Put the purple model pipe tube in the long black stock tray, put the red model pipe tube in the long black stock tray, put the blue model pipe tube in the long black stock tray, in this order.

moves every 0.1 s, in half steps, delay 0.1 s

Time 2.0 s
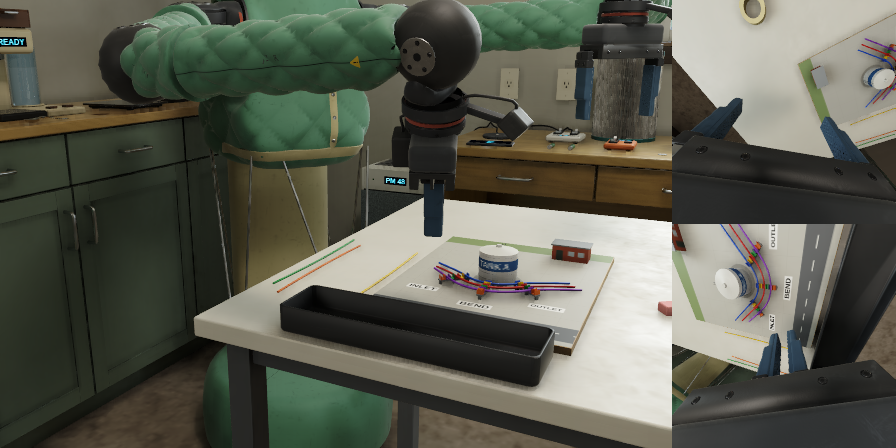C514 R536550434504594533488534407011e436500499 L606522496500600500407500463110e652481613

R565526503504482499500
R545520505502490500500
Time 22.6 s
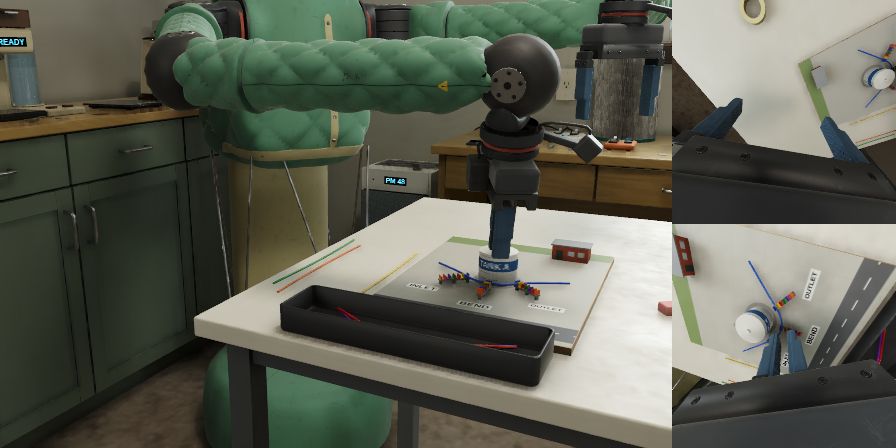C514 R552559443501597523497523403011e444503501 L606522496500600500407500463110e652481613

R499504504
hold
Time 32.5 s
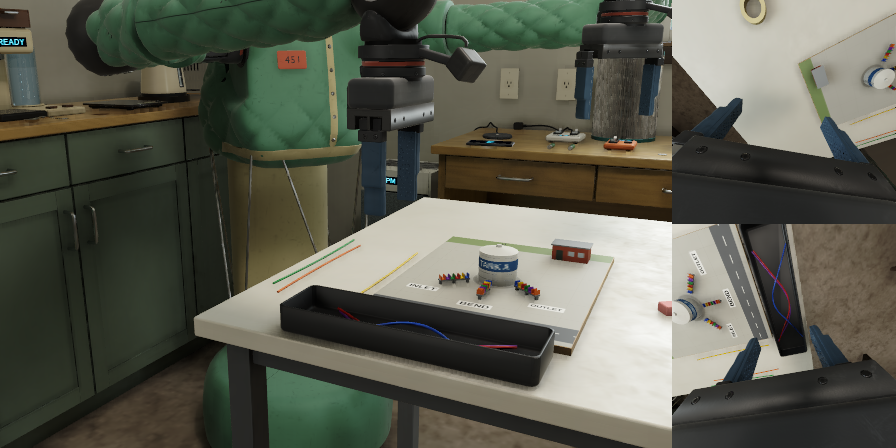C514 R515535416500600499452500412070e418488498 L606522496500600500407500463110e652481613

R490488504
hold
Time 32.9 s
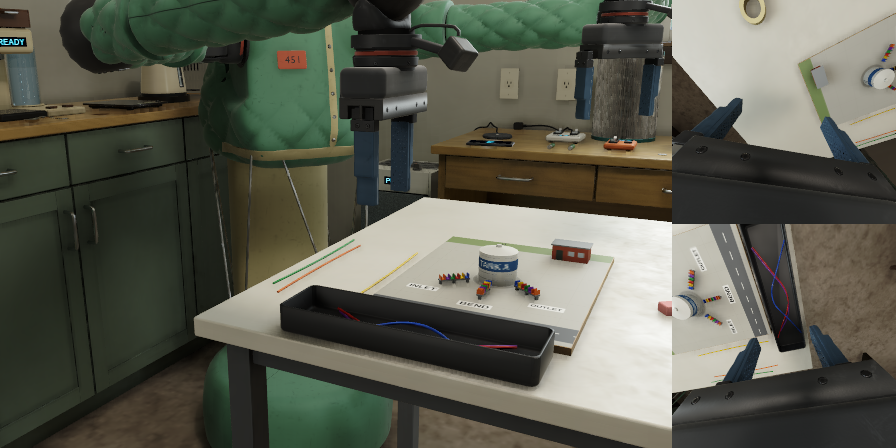C514 R515534416500600500452500412070e417488498 L605522496500600500407500463110e652481613

hold
hold
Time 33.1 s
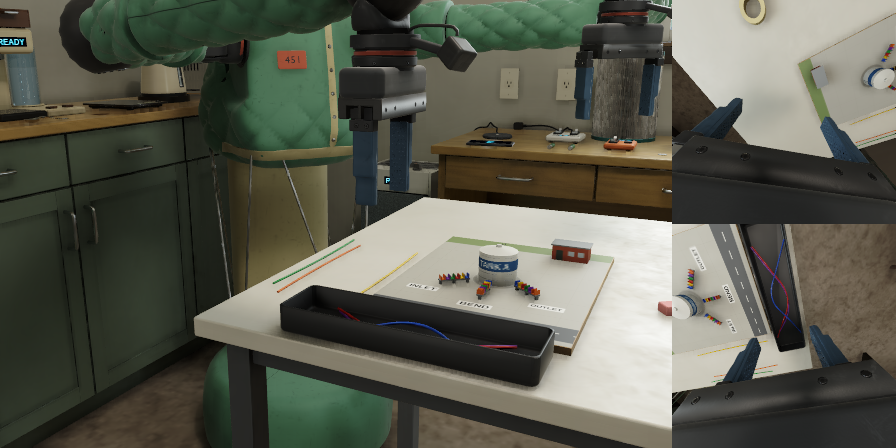C514 R515534416500600500452500412070e417488498 L605522496500600500407500463110e652481613

hold
hold
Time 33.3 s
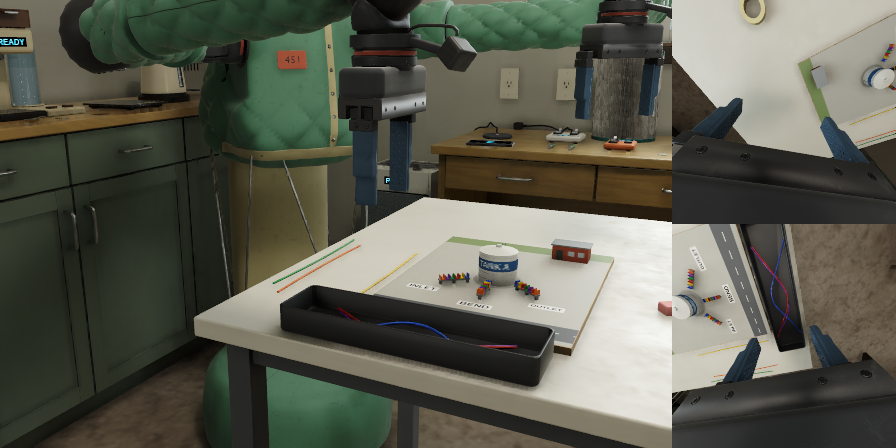C514 R515534416500600500452500412070e417488498 L605522496500600500407500463110e652481613

hold
hold
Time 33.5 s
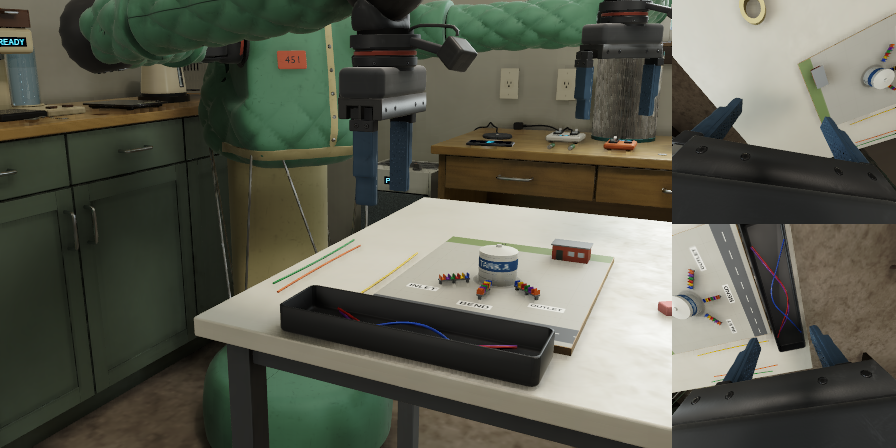C514 R515534416500600500452500412070e417488498 L605522496500600500407500463110e652481613

hold
hold
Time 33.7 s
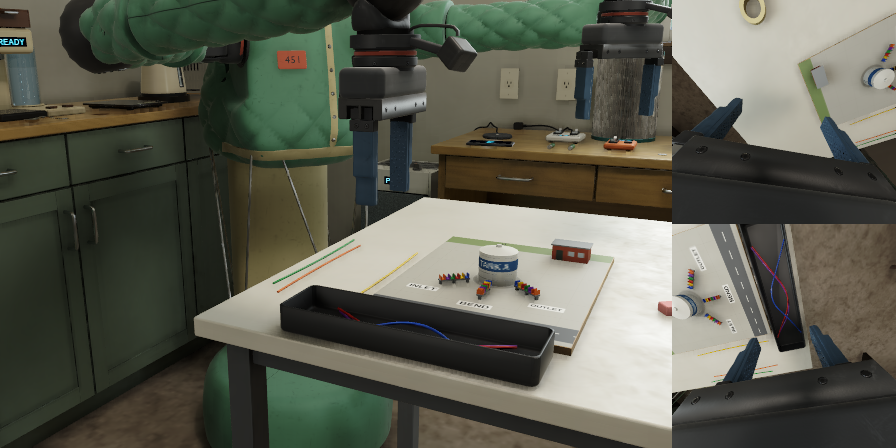C514 R515534416500600500452500412070e417488498 L605522496500600500407500463110e652481613

done
